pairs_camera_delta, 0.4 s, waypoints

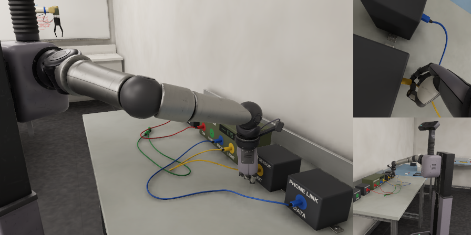R 215 163 836, 17 48 86, -12 88 -47, 0, tips 10 35 87, 16 47 94, 6 38 53, -8 35 47. Base. Camera 1292, -1 -94 -33

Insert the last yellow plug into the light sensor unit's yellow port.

position x=-2 y=+0 z=+0 rotation rx=+0.1 ry=-0.3 rz=-0.2 grip=+1 thumb thumb_x=+5 thumb_y=+2 thumb_z=+0 index index_x=+1 index_y=-8 index_z=-6 middle middle_x=+0 middle_y=-1 middle_z=+2 ring ring_x=+0 ring_y=+0 ring_z=+2
